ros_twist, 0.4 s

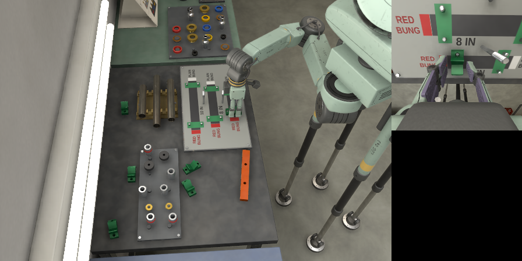R 442 -270 31, 0 0 -100, -39 -92 0, 43. Base. Camera 998 522 1165, -26 -54 -80, -89 45 -1

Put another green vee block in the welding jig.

twist: {linear: {x: 0.088, y: 0.052, z: 0.079}, angular: {x: 0.00, y: 0.00, z: 0.15}}
gripper: {position: 0.043}
cmd_vel: {linear: {x: 0.000, y: 0.000}, angular: {z: 0.000}}
